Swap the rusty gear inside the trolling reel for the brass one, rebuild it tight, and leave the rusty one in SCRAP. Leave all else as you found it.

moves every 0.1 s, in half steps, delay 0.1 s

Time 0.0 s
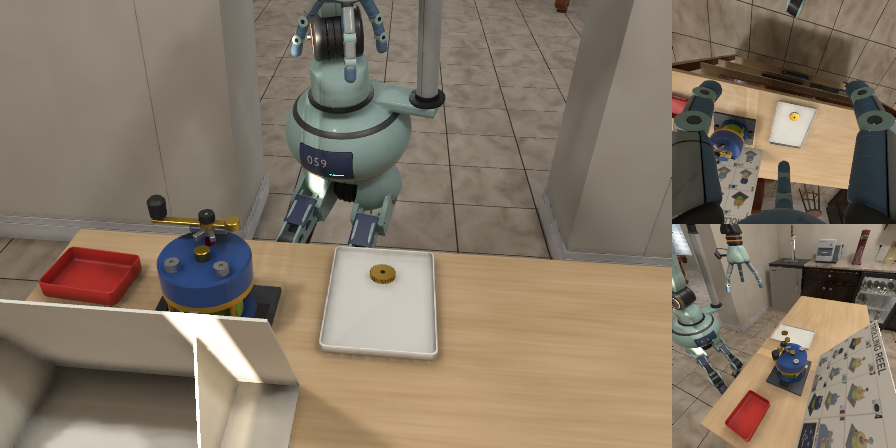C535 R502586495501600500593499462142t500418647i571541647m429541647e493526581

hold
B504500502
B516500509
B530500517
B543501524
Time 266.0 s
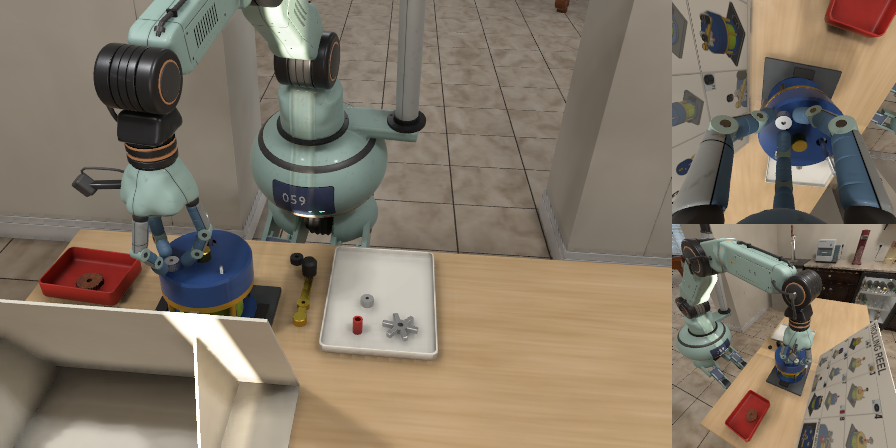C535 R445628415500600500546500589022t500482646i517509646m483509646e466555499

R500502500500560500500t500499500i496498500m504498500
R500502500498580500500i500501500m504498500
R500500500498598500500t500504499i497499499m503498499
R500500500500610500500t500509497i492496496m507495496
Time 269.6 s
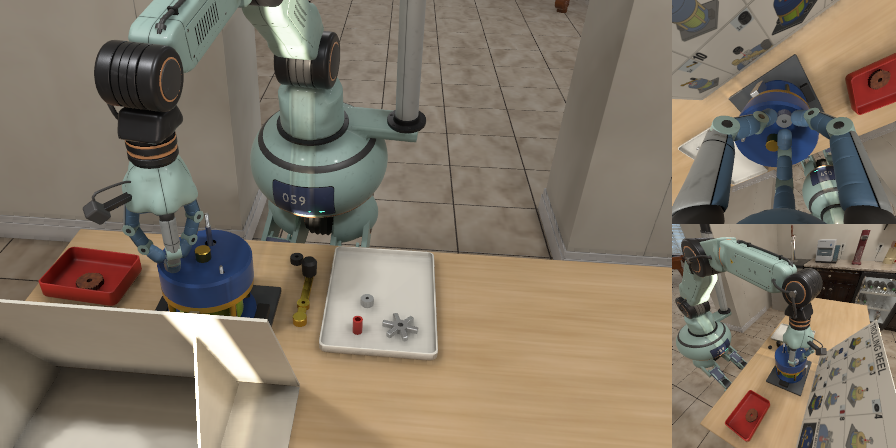C535 R445627415500600500452500588020t500482646i514510645m485510646e466555499

R500500500502384500500t500498501i502500501m498500501
R500502500502382500500i502500501
R500500502502384500500
R500500500502382500500
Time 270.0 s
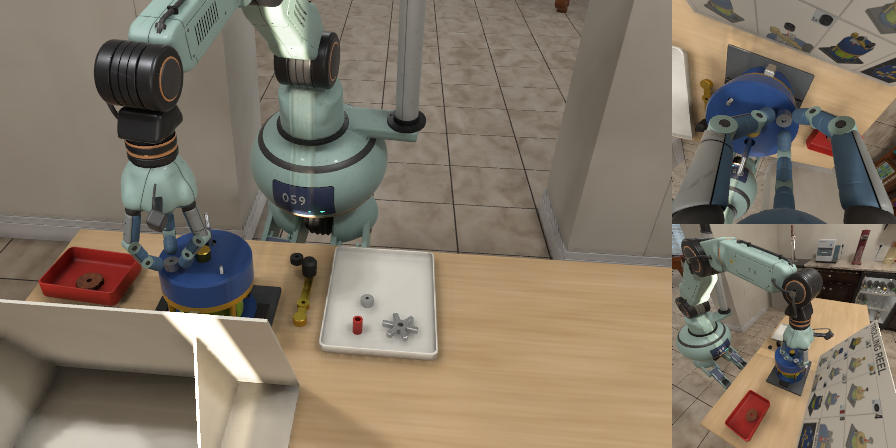C535 R445627415500600500402500520024t500480647i517510646m482511647e466555499

R500500500502380498500
R500502500502380498500
R498500500500382500500i501500501
R500500500500382500500
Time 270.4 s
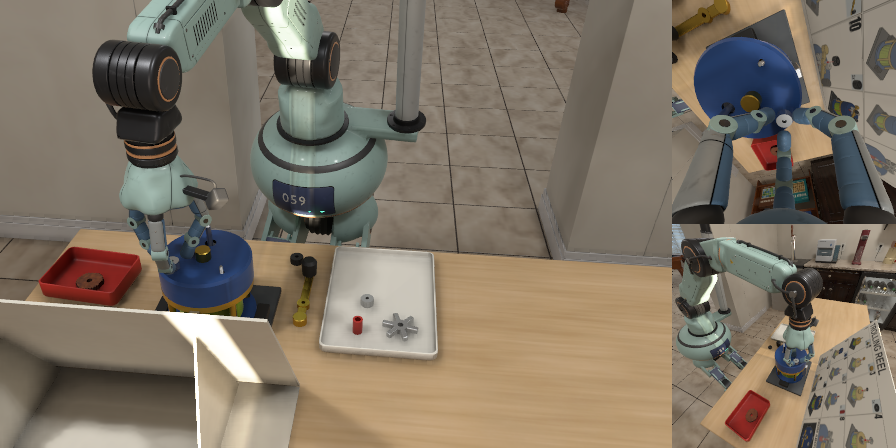C535 R445627415500600500424500435025t500479647i517510646m482511647e466555499

R500500500502382500500i501500500
R500500500502382500500
R500500500502380500500
R500500500500382500500
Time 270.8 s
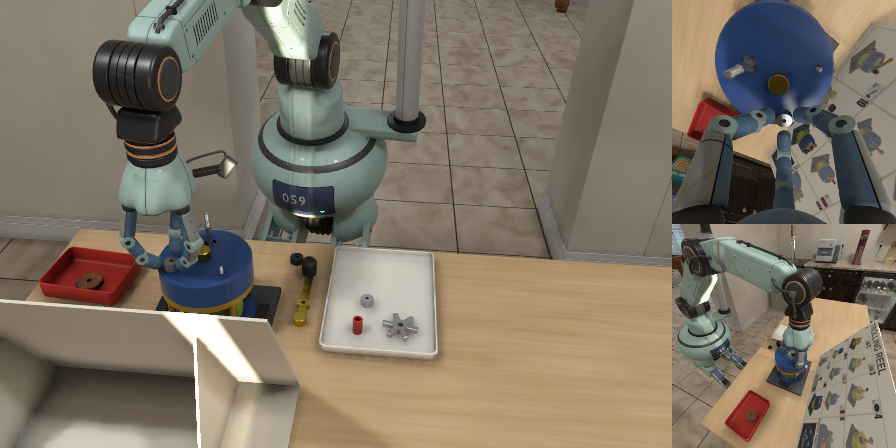C535 R445627415500600500503500400025t500479647i518510646m482511647e466555499

R500500500500382500500
R500500500502382500500
R500500500502382500500
R500500500500382500500
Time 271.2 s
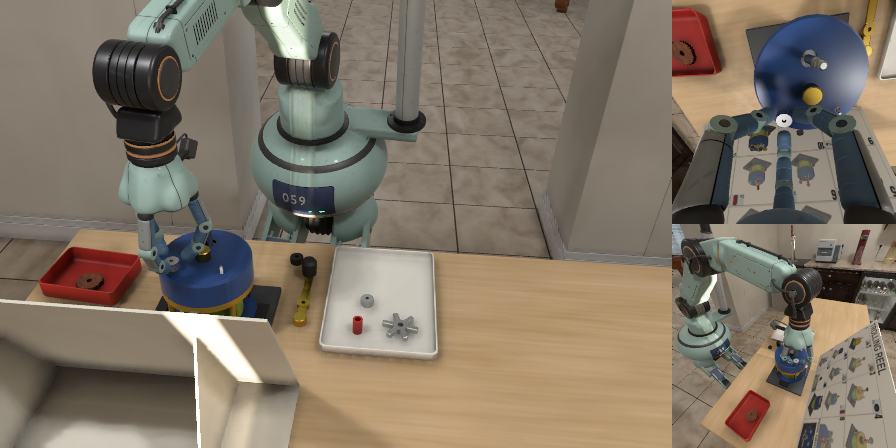C535 R445627415500600500580500440026t500479647i518510646m482511647e466555499

R500500500500382500500
R500500500502382500500
R500502500502380500500
R500502500500382500500
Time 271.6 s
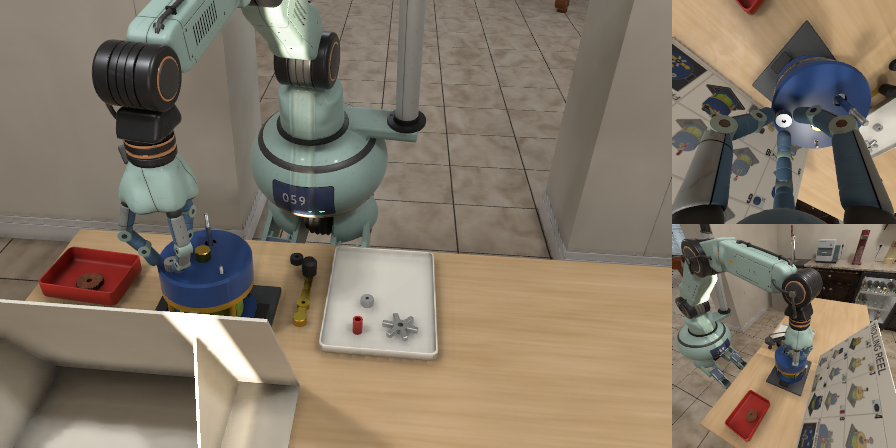C535 R445627415500600500597500526026t500479647i518510646m482511647e465555499

R500504500500382500500
R500506500500390500500
R500506500500432500500
R500500500500478500500
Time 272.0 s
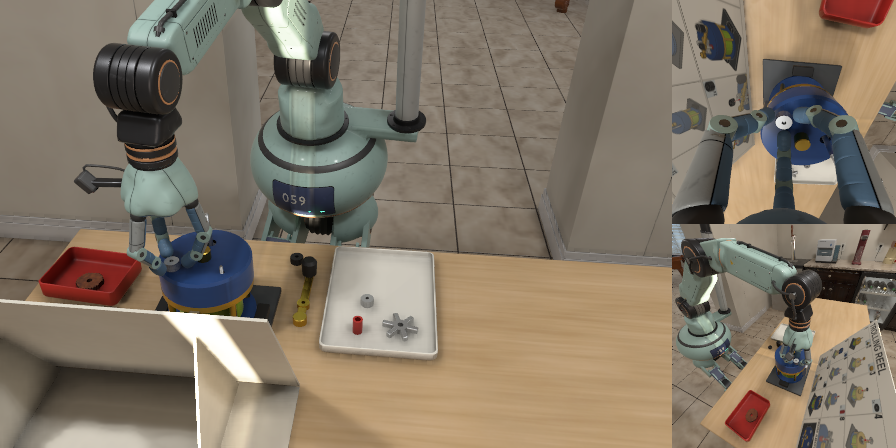C535 R445628415500600500547500588026t500479647i518510646m482511647e465555499

hold
R500500500
R500502500500502500500t500505500i496498500m505497500
R500502500500518500500
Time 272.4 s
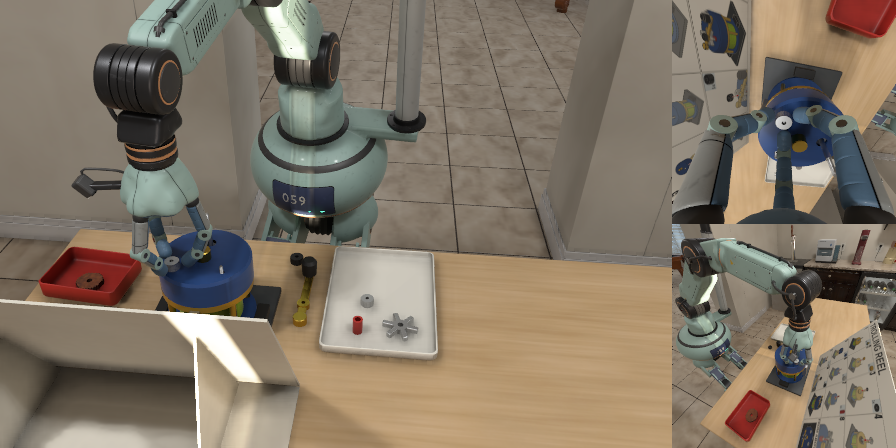C535 R445628415500600500544500590025t500480647i518510646m482510647e465555499

R500502500500536500500t500506500i496498500m505497500
R500502500500560500500t500501500i496498500m501499500
R500502500500580500500t500502499i499500500m502498499
R500502500500598500500t500506497i494497497m507495496
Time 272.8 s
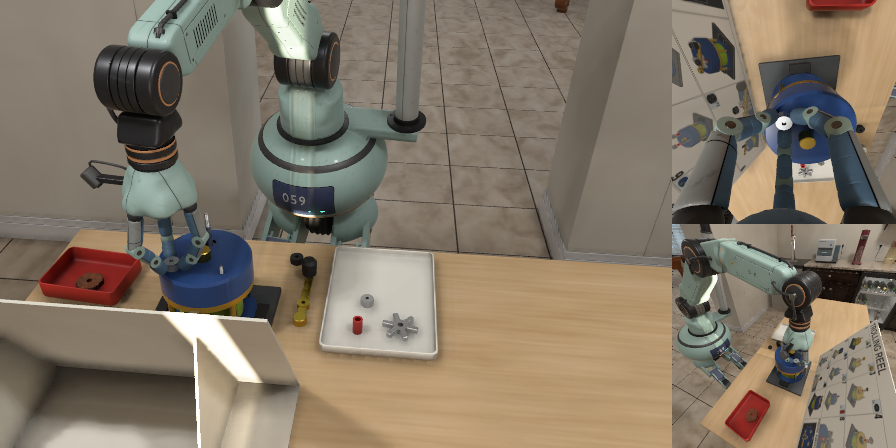C535 R445628415500600500572500570018t500483647i515508647m485509648e465555499

R500500500498612500500t500510495i489495494m512492493
R500500500498618502500t500513494i486493492m515491492
R500498500500618500500m514491492
R500498500500618500500
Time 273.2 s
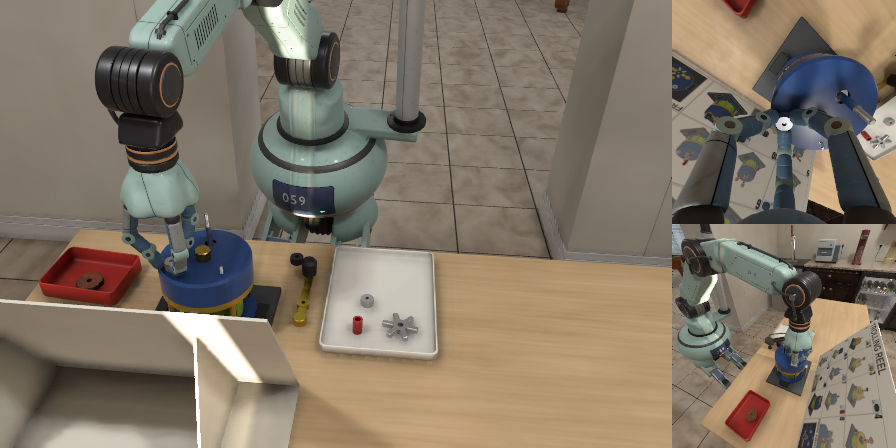C535 R445628415500600500600500493015t500484647i514508646m487508646e466555499

R500498502498618500500
R500498502498618500500t500511495i487492493
R500498500500618500500
R500498500500618500500
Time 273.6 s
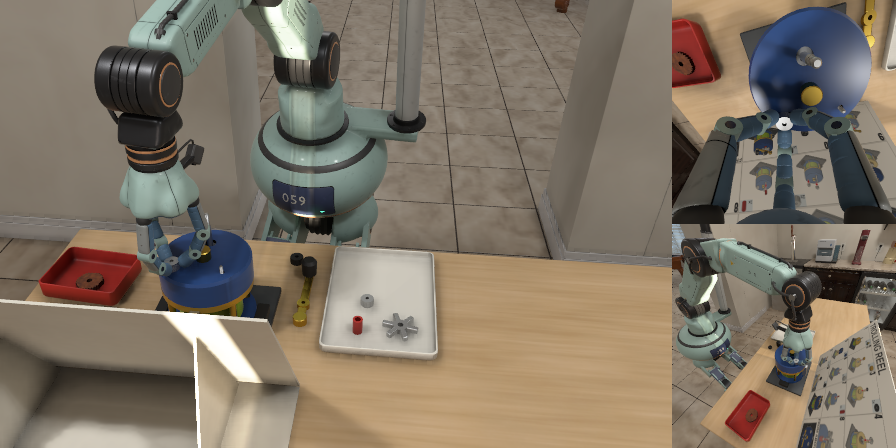C535 R445628415500600500557500418015t500485647i514508646m487508646e466555499

R502498500498620500500
R502498502498618500500
R500498500498618500500
R500498500498620500500
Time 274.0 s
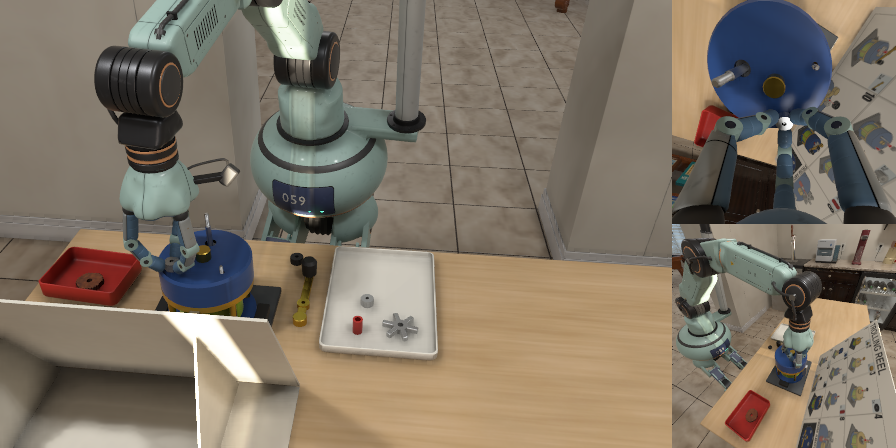C535 R445628415500600500471500404015t500485647i514508646m488508646e466555499

R500498500498618500500
R500498500498618500500
R500498500498618500500
R500498500498620500500m512491493
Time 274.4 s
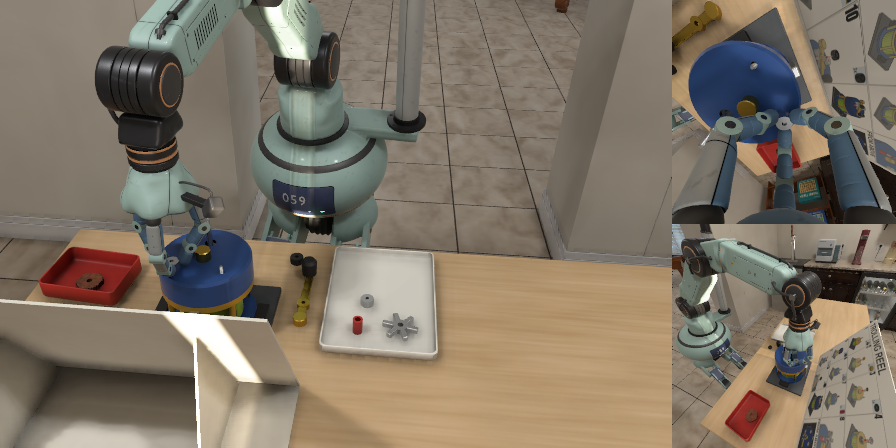C535 R445628415500600500412500452015t500484647i514508646m488508646e466555499

R500498500498620500500
R500498500500618500500
R500498500500618500500
R500498500498616500500
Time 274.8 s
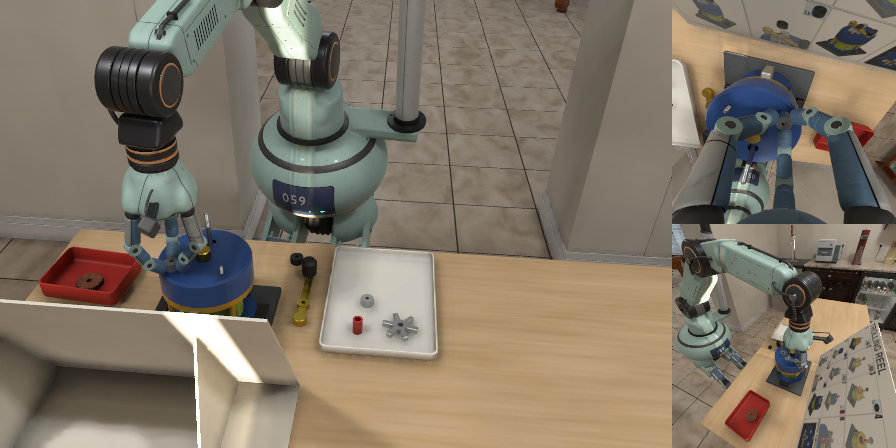C535 R445629415500600501413500550015t500484647i514508646m487508647e466555499

R500498500498618500500
R500498500498620500500
R500498500498610500500
R500498500500570500500
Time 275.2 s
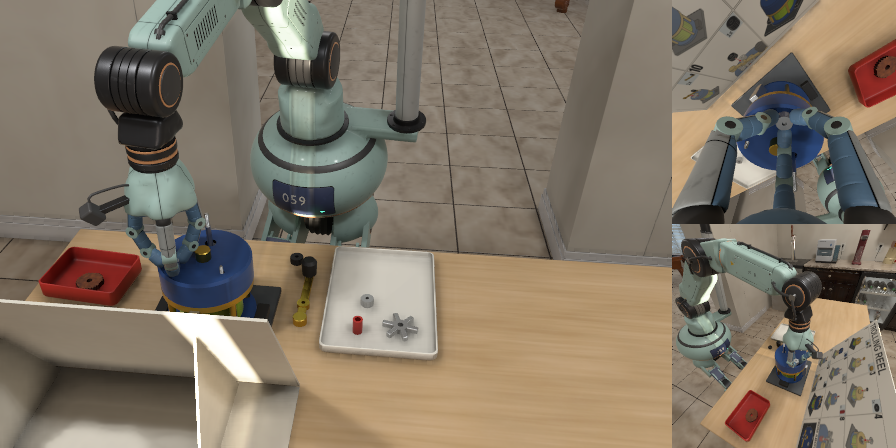C535 R445629415500600500483500599015t500484647i514508646m487508647e466555499

Ri486492492
hold
hold
hold
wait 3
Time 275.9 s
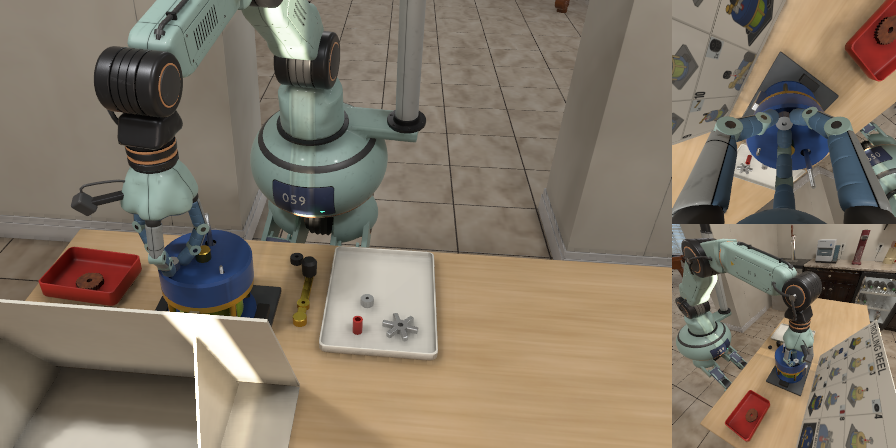C535 R445629415500600500503500600015t500484647i514508646m487508647e465555499

R498494500500484500500t500506498i493496497m506495497
R498492500500464500500t500499500i499500500m501500500
R500490500500440500500t500498500i502501500m499501500
R500488502500420500500t500496499i504501499m498503499
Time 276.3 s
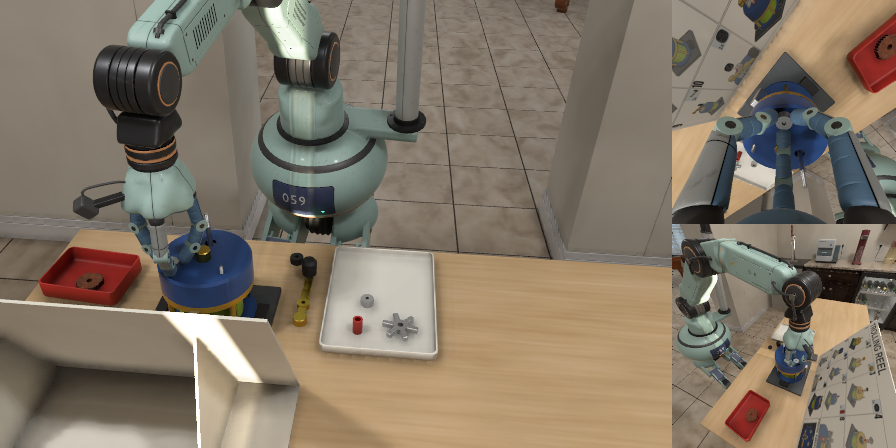C535 R445628415500600500484500599018t500483647i514509647m485508648e465555499

R500494502502402500500t500496500m498502499
R500500500502388500500t500497500i503501500m497502500
R500502498500384500500
R500502500500384500500
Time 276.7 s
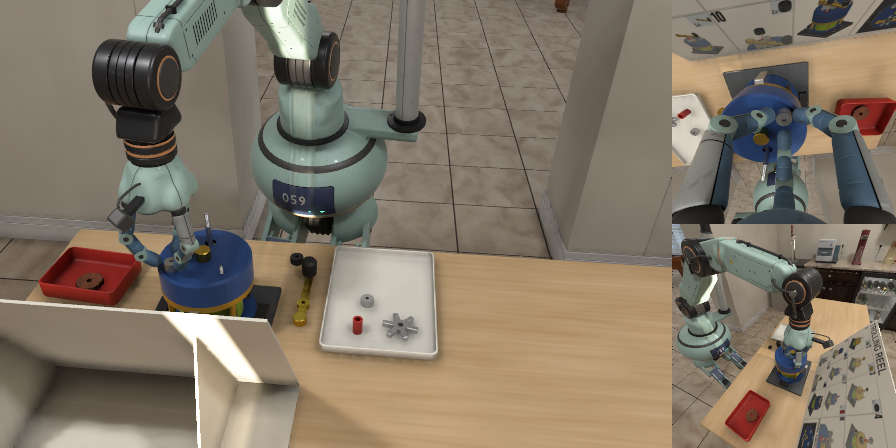C535 R445627415500600500420500560024t500480647i518510646m483510647e465555499

R500500502502382500500m499500500
R500500500502380500500
R500500500500382500500
R500500500500382500500
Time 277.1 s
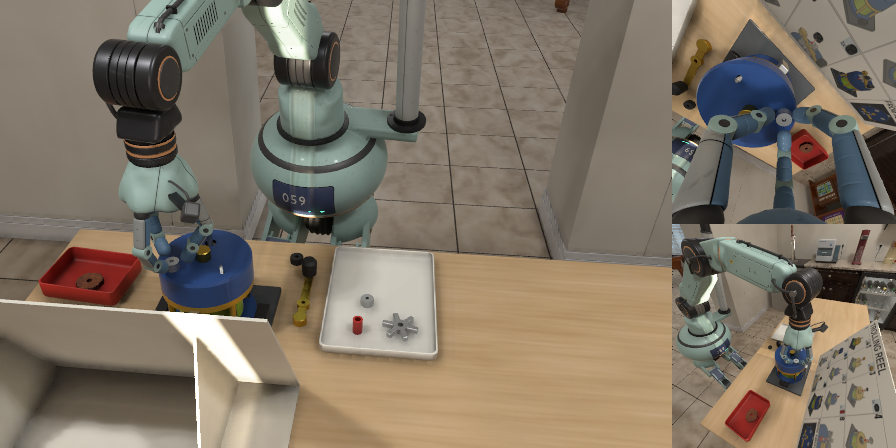C535 R445627415500600500403500475025t500479647i518510646m482511647e466555499

R500500500502382500500
R500502500502382500500
R500502500502382500500
R500500500502382500500
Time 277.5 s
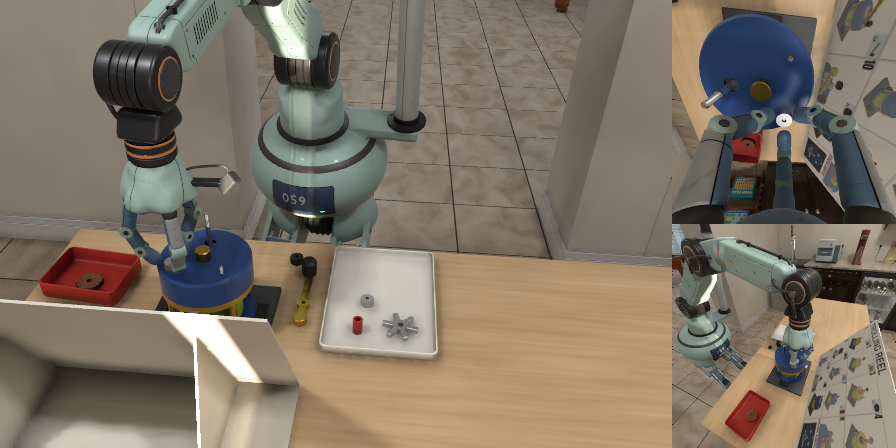C535 R445627415500600500459500409025t500479647i518510646m482511647e466555499

R500500500502382500500
R500500500500380500500
R500498500500382500500
R500498500502382500500
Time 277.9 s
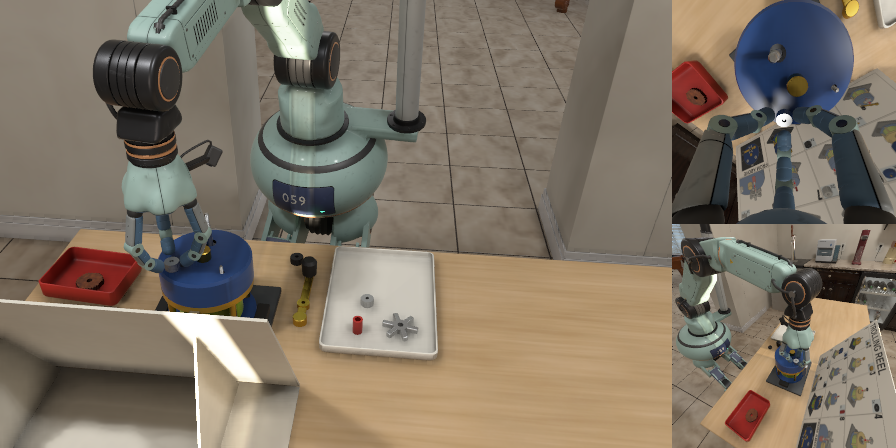C535 R445627415500600500546500411025t500479647i518510646m482511647e466555499

R500500500502382500500
R500502500502382500500
R500500500500384500500
R500500500500380500500
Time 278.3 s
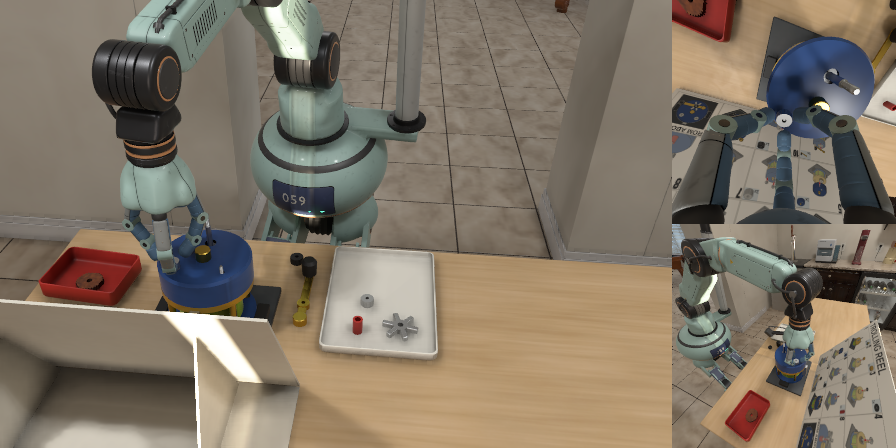C535 R445627415500600500598500480025t500479647i518510646m482511647e465555499

R500500500500382500500
R500502500502382500500
R500506500502382500500
R500508500500390500500
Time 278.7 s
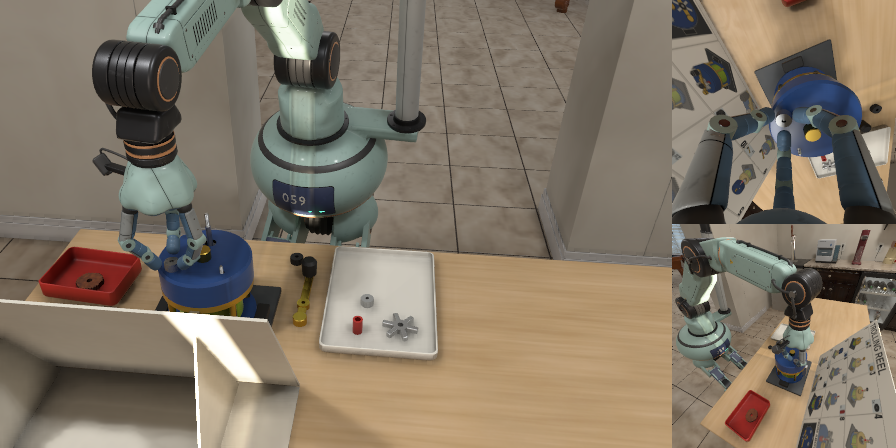C535 R445627415500600500577500564025t500479647i518510646m482511647e465555499

R500504500500432500500
R500500500500476500500
hold
hold
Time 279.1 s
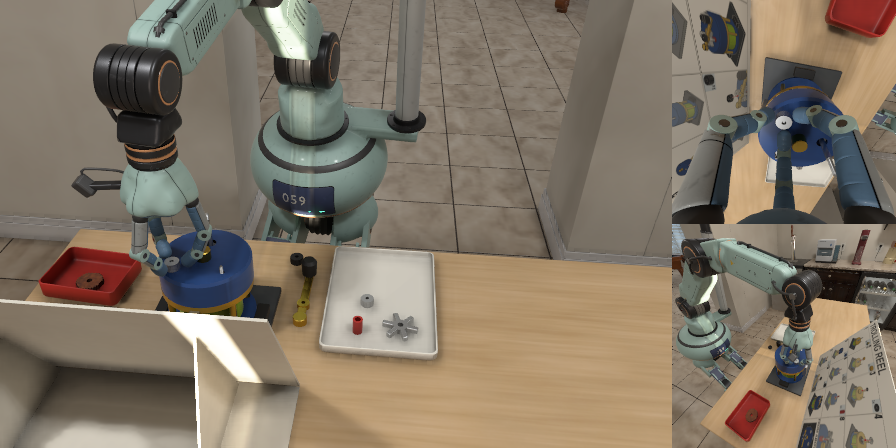C535 R445628415500600500544500590025t500479647i518510646m482511647e465555499

hold
hold
hold
R500502500
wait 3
R500500500500518500500t500505500i496498501m505497500
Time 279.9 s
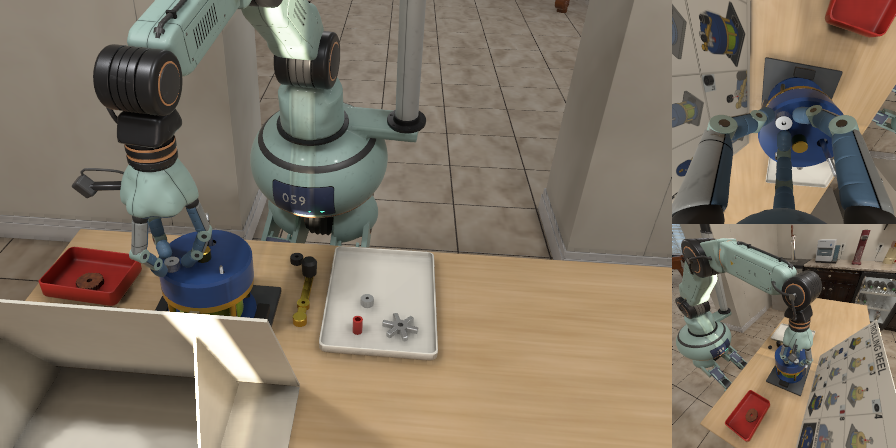C535 R445628415500600500545500590025t500479647i518510646m482511647e465555499

R500502500500538500500
R500502500500560500500t500505500i496498500m505497500
R500502500500580500500t500501500i494497500m501499500
R500500500498598500500t500502499i498499499m502498499
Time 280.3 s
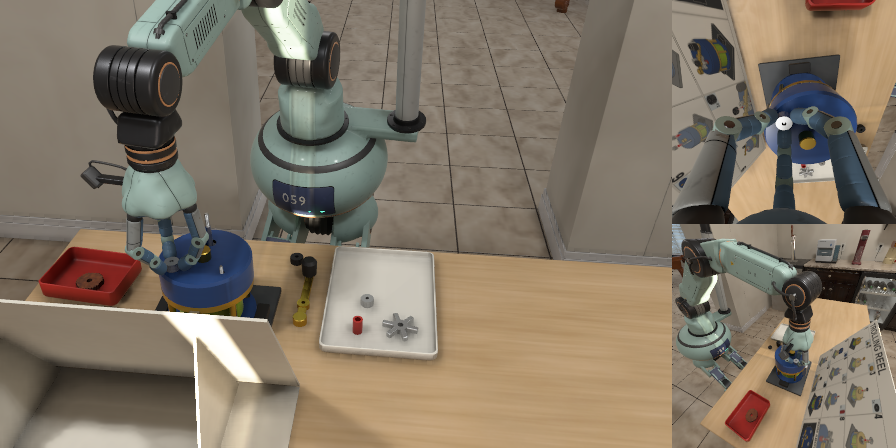C535 R445628415500600500573500569018t500483647i515508647m486509648e465555499

R500500500498610502500t500506497i493497496m507494496
R500500500500618500500t500510495i488495493m513491492
R500500500500618500500t500512495i485494492m516489491
R500500500498618500500t500511495
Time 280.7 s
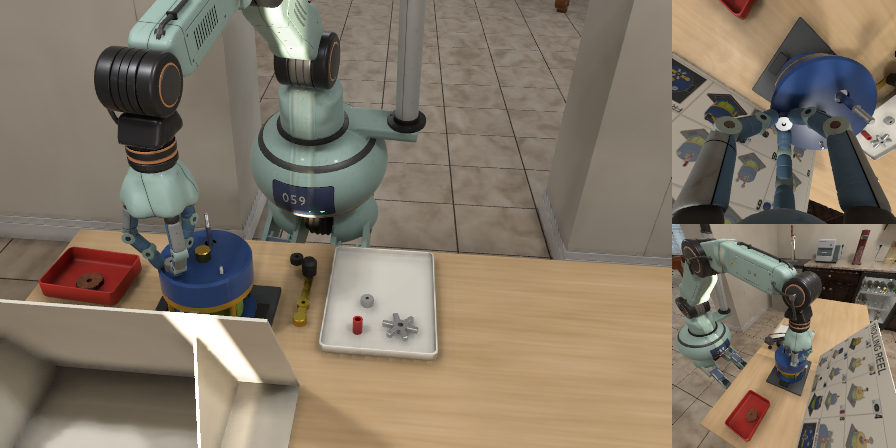C535 R445629415500600500600500492015t500485646i514507646m486509647e465555499

R502498500498618500500
R500498500498618500500
R500500500500618500500
R500500500500618500500
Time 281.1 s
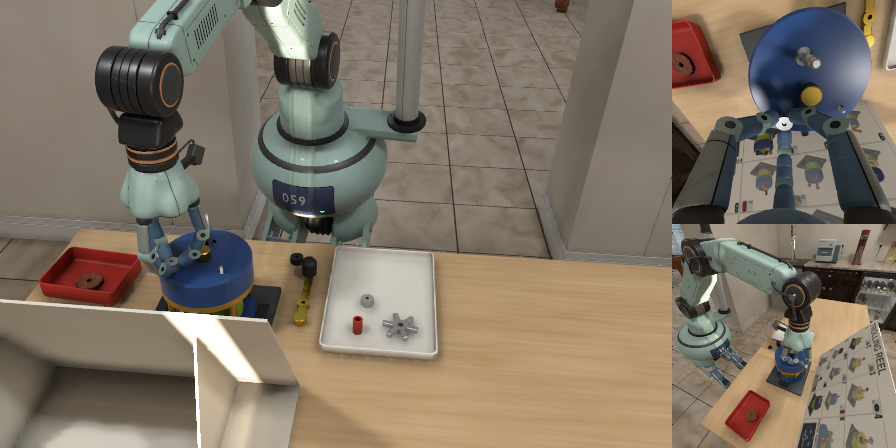C535 R445628415500600500557500418015t500485646i514507646m487508647e466555499

R500500500498620500500
R500500500498618500500
R500500500498618500500i485495492m514490491
R500500500498618500500
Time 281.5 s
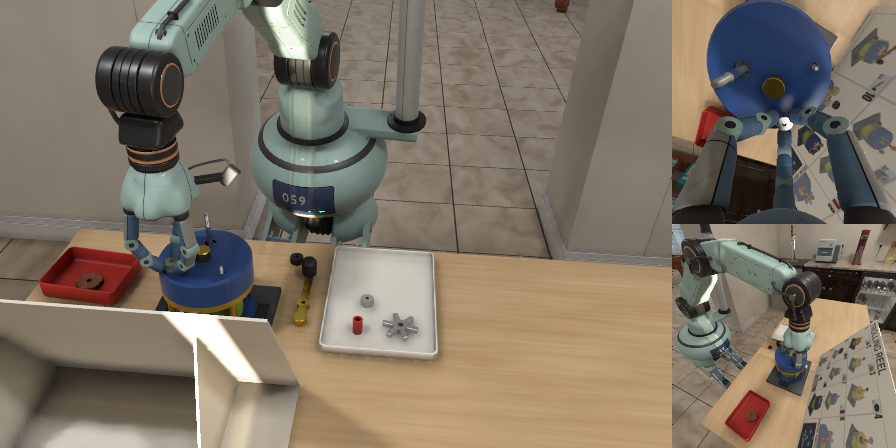C535 R445629415500600500471500404015t500485646i514507646m487508647e466555499

R500498500498618500500
R500498500500620500500
R500500500500618500500i484496492
R498500500498620500500
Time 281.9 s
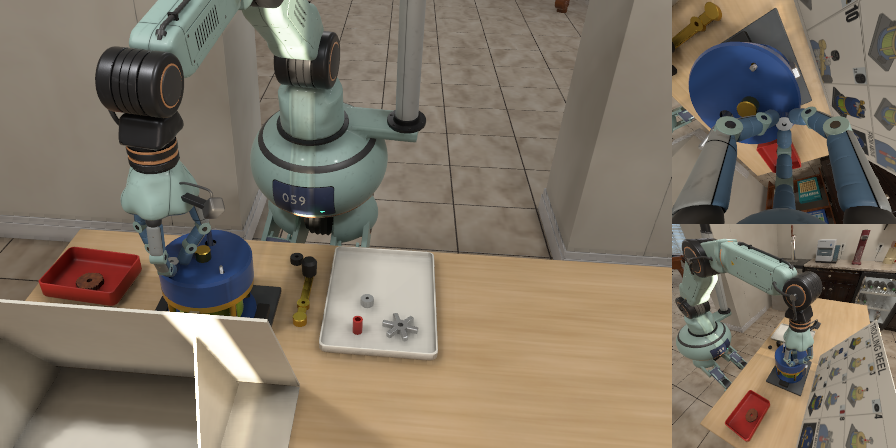C535 R445629415500600501407500463015t500485646i514507646m486508647e466555499

R498498500498620500500
R500498500498618500500
R500500500498616500500
R500500502498618500500
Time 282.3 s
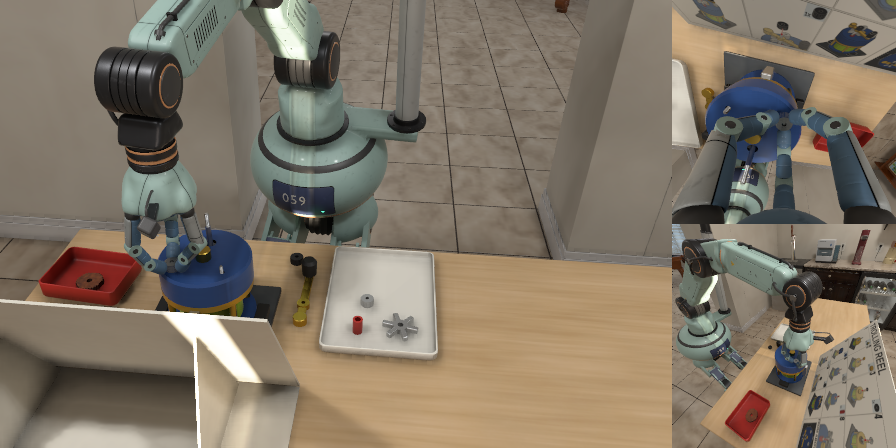C535 R445629415500600500413500550015t500485646i514507646m486508647e465555499

R500498502498618500500
R500498500500618500500
R500500500500612500500
R500500502500568500500
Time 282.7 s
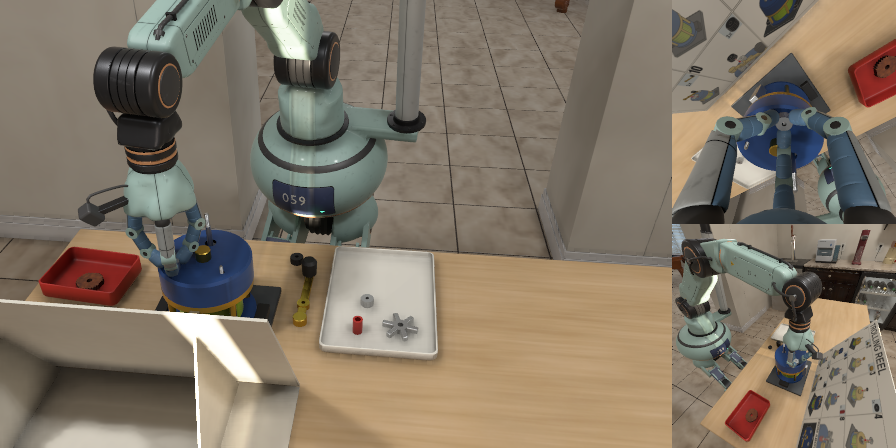C535 R445629415500600500474500596015t500485646i514507646m486508647e465555499

R500498502500524500500
hold
hold
R500496502500482502500t500505498i492498497m508495496
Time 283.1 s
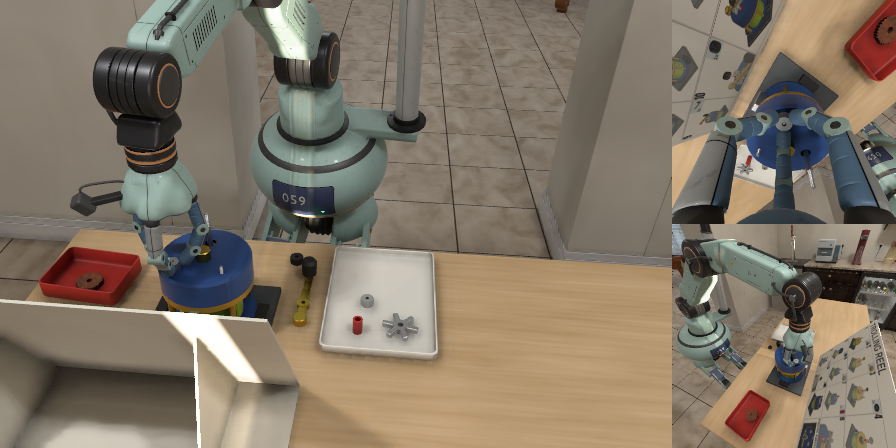C535 R445629415500600500504500600015t500485646i513507646m486508647e465555499

R502494502500462502500t500501500i499500500m501500500
R502492500500440500500t500498500i502501500m499502500
R500490500500420500500t500496500i504502500m497502500
R500494502502402500500i503501499m497502499
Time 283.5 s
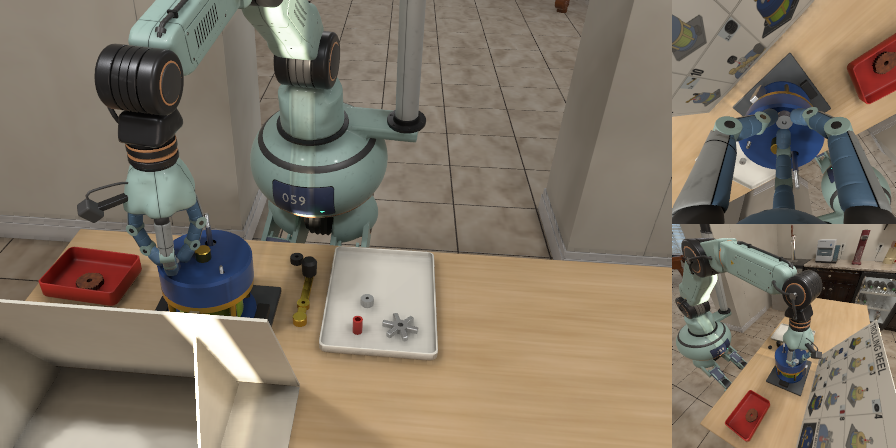C535 R445628415500600500469500595019t500483647i515509647m484509647e466555499

R500498502502388500500
R500500500502382500500
R500500500502382500500t500499500i501501500
R500502500502382500500
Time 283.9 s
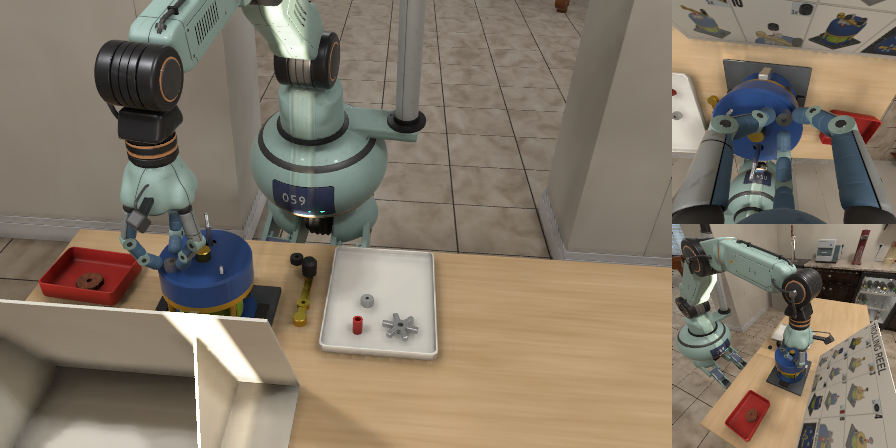C535 R445627415500600500409500541024t500480647i517510646m482510647e466555499

R500502500502382500500
R500500500502380500500
R500500500502380500500
R500500500502382500500
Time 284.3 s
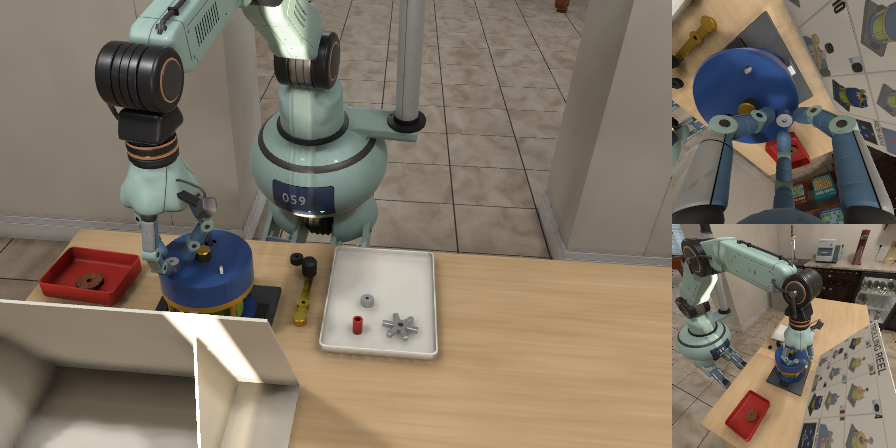C535 R445627415499600500411500454026t500479647i518510646m482510647e466555499

R500500500502382498500
R500500500502382498500
R500500500502382500500
R500500500500382500500
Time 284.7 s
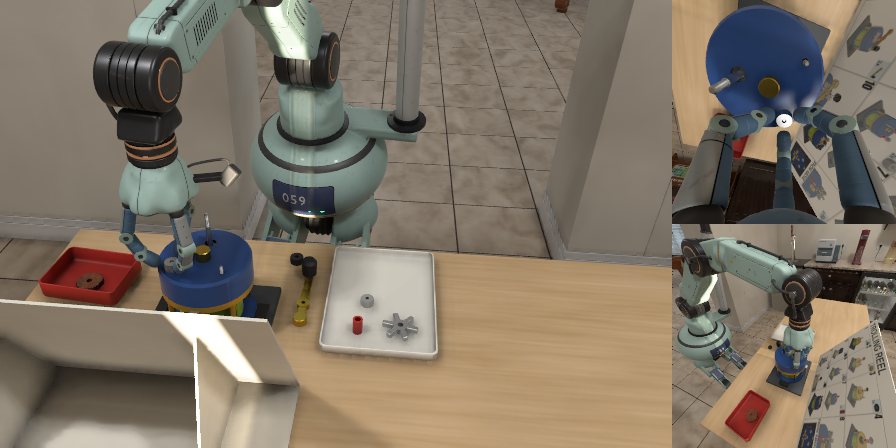C535 R445627415500600500480500402026t500479647i518510646m482510647e466555499

R500500500500380500500
R500500500502382500500
R500500500502384500500
R500500500502382500500
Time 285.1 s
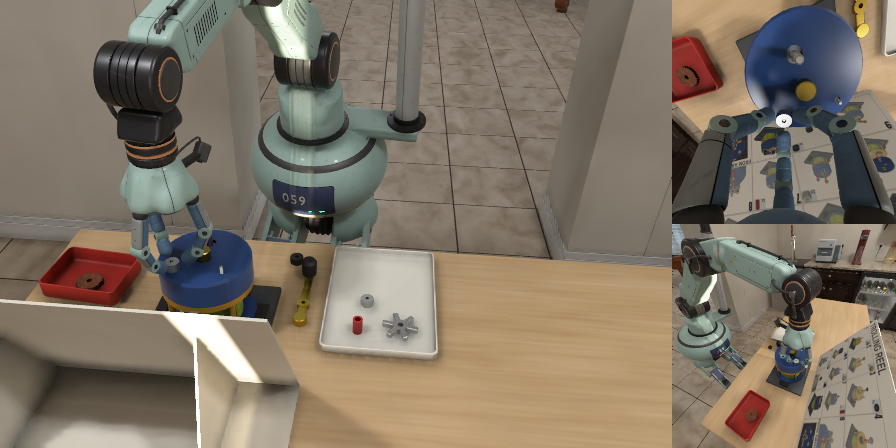C535 R445627415500600500565500424026t500479647i518510646m482510647e466555499

R500500500500382500500
R500500500500380500500
R500500500502382500500
R500500500502384500500
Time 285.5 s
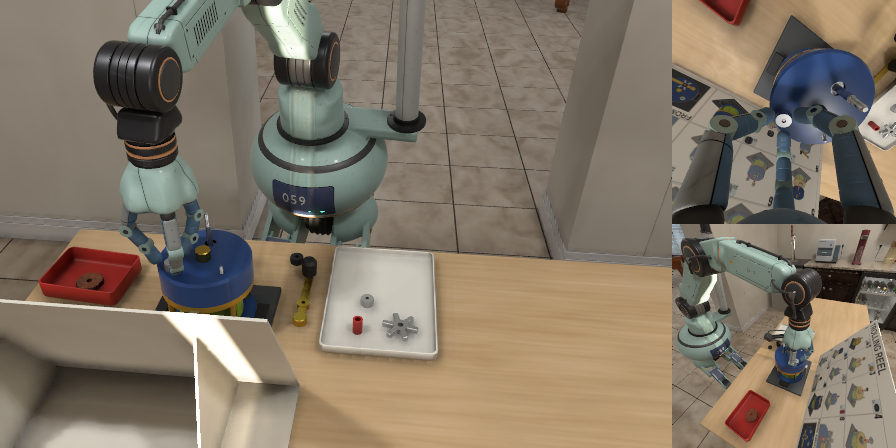C535 R445627415500600500600500503026t500479647i518510646m482510647e466555499

R500502500500382500500
R500504500500382500500
R500506500500388500500
R500506500500432500500
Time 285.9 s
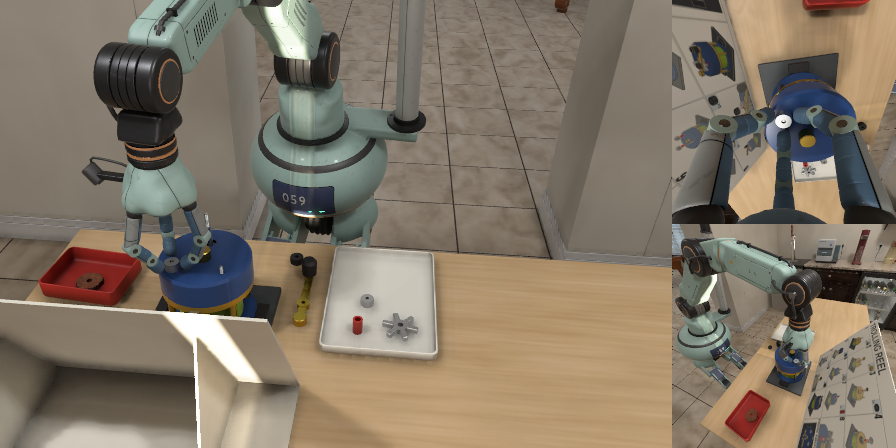C535 R445628415500600500561500579026t500479647i518510646m482510647e466555499

R500502500500476500500
hold
hold
R500502500500518500500t500506500i496498500m504498500
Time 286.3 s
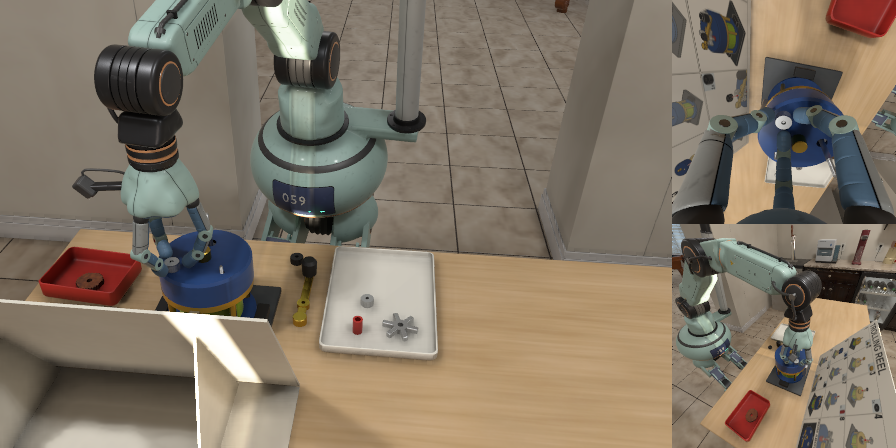C535 R445628415500600500544500590026t500479647i518510646m482510647e466555499

R500504500500538500500
R500504500500560500500t500506500i496498500m504498500
R500500500500580500500t500500499i496498500m505498500
R500500500498598500500i501500500m505497500
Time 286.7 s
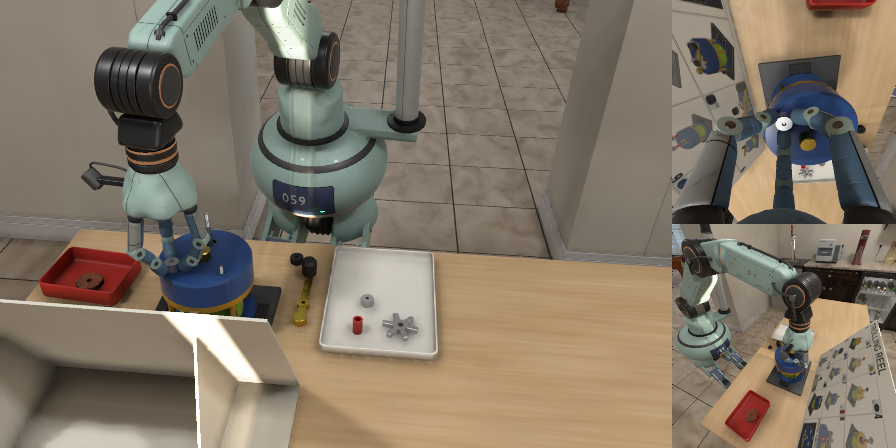C535 R445629415500600500572500569018t500483648i515509647m485509647e465555499

R500500500498610502500t500505498i496498498m503498498
R500500500500616500500t500512496i490494494m509493494
R500500500500614500500t500517493i483490490m515488489
R500500500498614500500t500517491i482490489m517486488
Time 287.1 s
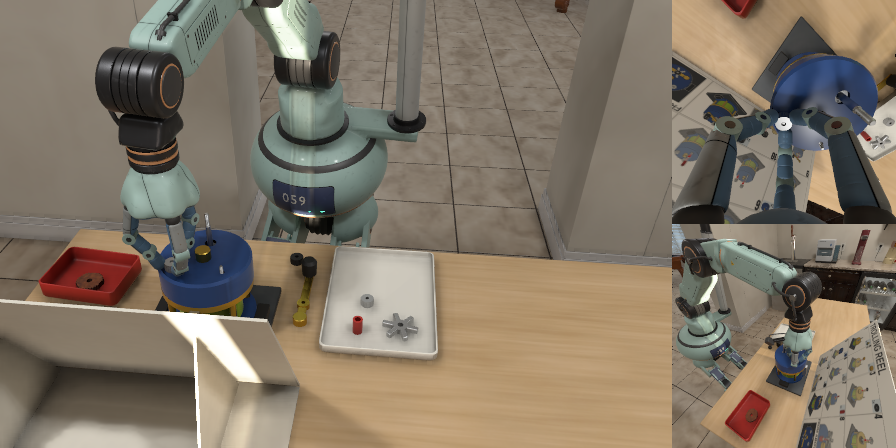C535 R445629415500600500600500494016t500484647i514508646m487510647e466555499

R500500500498614500500t500516492
R500500500498618500500
R500500500498616500500i483490490m516485488
R500498500498614500500
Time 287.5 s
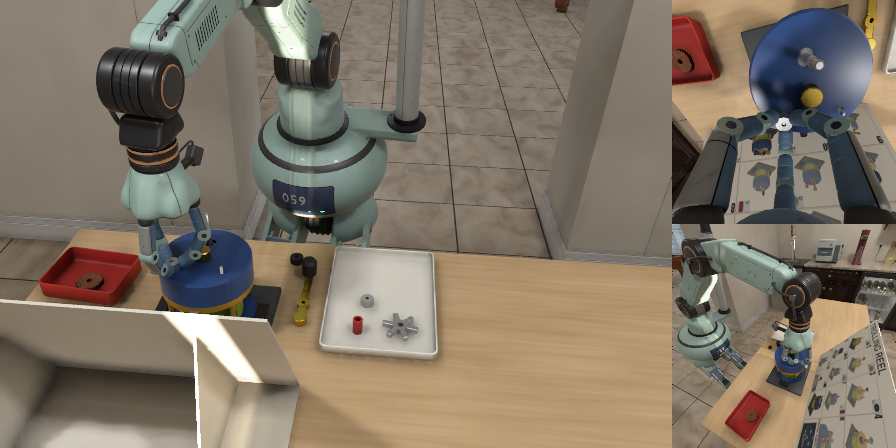C535 R445629415499600500559500419014t500485647i513508646m488510646e466555499

R500500500500614500500
R500500500500614498500
R500498500498612500500
R498498500498592500500
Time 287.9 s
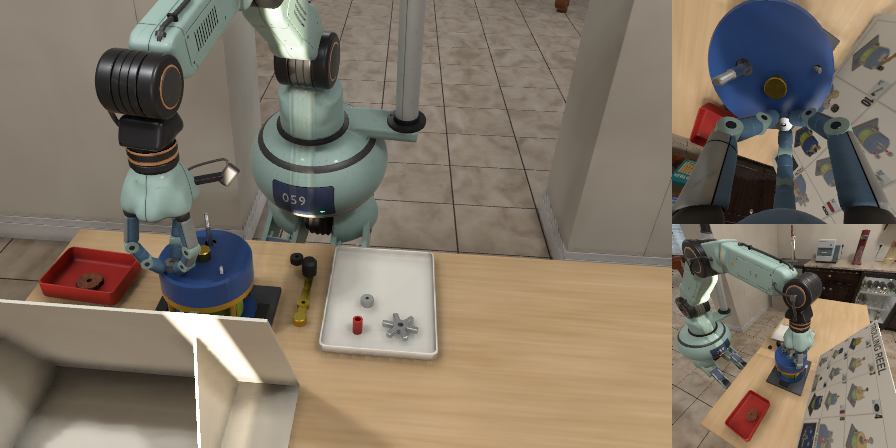C535 R445629415500600500477500403014t500485647i513508646m487509646e466555499

R500500500498572500500m516484488
R500500500498562500500
R500498500500560500500
R500498500500560500500
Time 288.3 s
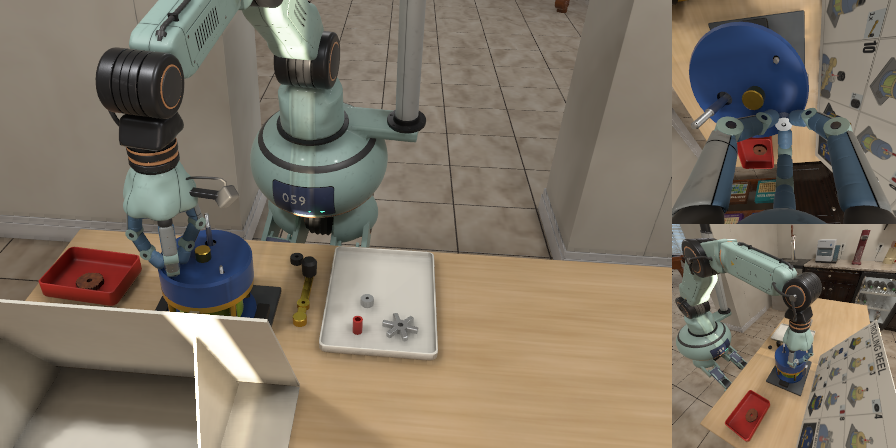C535 R445629415500600500429500430014t500485647i513508646m487509646e466555499

R500500500498560500500
R500498502498560500500
R500498502500560500500i484491491m516483488
R500500502500560500500
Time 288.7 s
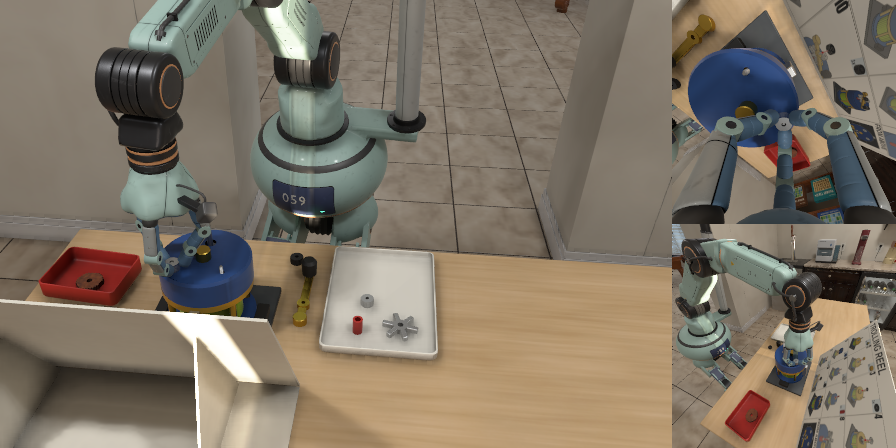C535 R445629415500600500405500469014t500485647i513508646m487509646e466555499

R500500502498560500500
R500498502498560500500
R500498500500560500500
R500500500500560500500
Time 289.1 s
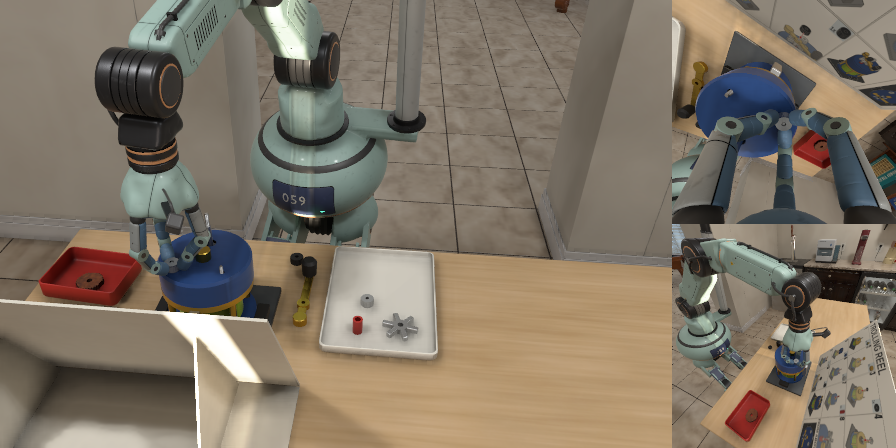C535 R445629415500600500401500514014t500485647i513508646m487509646e466555499

R500500502500560500500
R500498502500560500500i485490490m515483487
R500500502500560502500
R502500502500560502500
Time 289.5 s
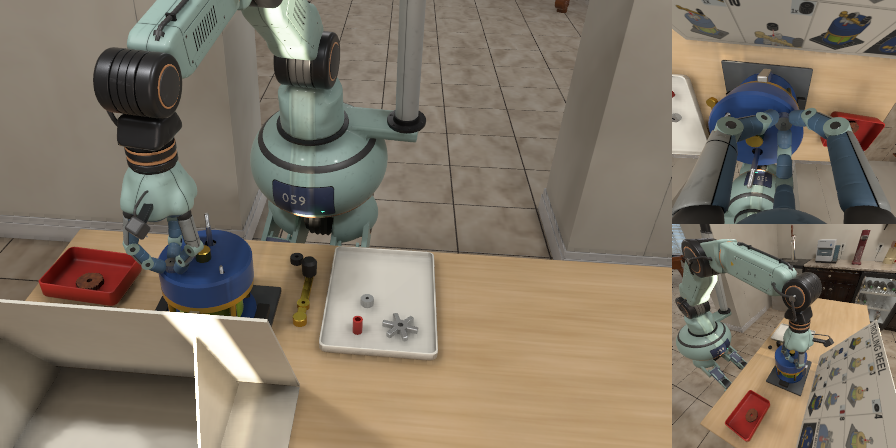C535 R445629415500600500417500556014t500485647i513507646m487508646e465555499

R502498500498560500500
R500498500498560500500
R500498500500560500500
R500500500500560500500i483493491m515482488
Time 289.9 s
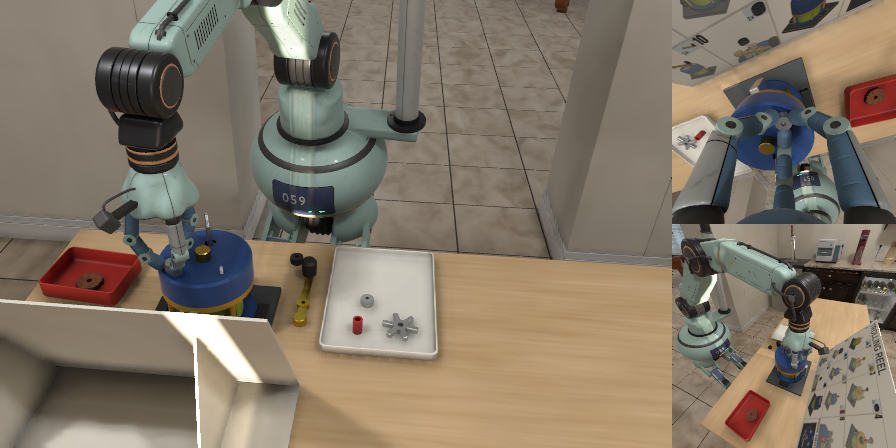C535 R445629415500600500446500584015t500485647i513507646m487508646e466555499

R500500500500558500500
R500498500500544500500i481493490m516488490
R500500500500496500500
Ri480493489m516490490
